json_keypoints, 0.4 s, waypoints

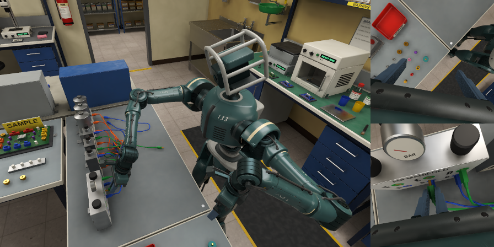R 605 -78 94, 47 -9 -88, -17 -99 1, 13. L 332 316 292, 9 -24 -97, -93 -36 1, 110. Base. Camera 663 571 940, -44 -65 -62, -84 54 3
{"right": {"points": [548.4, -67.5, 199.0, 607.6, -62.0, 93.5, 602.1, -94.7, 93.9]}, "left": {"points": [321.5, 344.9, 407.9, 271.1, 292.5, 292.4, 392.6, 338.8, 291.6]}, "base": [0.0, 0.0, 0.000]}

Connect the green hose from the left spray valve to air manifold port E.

{"right": {"points": [567.2, -69.9, 197.6, 627.7, -70.5, 93.5, 624.5, -90.2, 93.6]}, "left": {"points": [321.8, 345.3, 407.5, 271.4, 292.8, 292.0, 392.9, 339.1, 291.2]}}
